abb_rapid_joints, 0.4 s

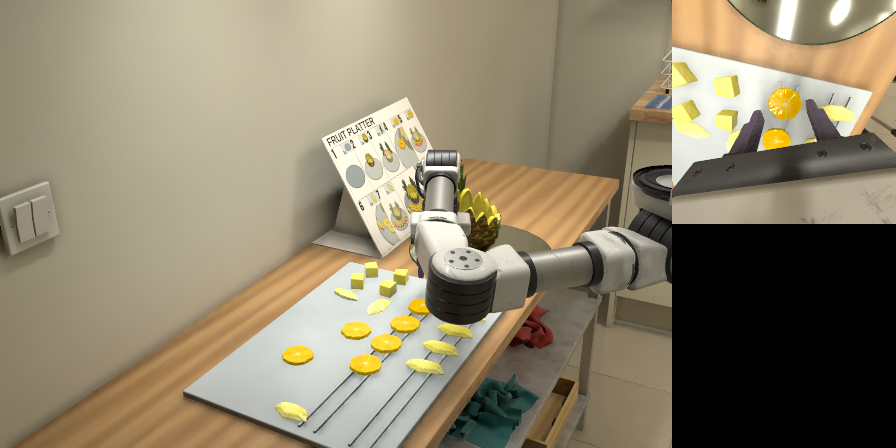R joints -56 90 81 123 86 92 -2, 650 -57 63, 4 -9 -100, -91 -42 0, 59. Torso joints 610. Base. Camera 128 1129 718, 50 -78 -39, -85 -52 -4
MoveAbsJ [-55.8,89.6,81.0,123.0,85.8,92.1,-2.5], vmax, fine, tool0;
g_MoveTo 59.2;
Set_torso [610.2];
Set_base [0.0,0.0,0.0];

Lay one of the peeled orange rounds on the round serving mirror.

MoveAbsJ [-56.5,87.5,83.9,123.7,89.1,90.9,-2.3], vmax, fine, tool0;
Set_torso [608.9];
Set_base [-0.1,0.1,0.0];
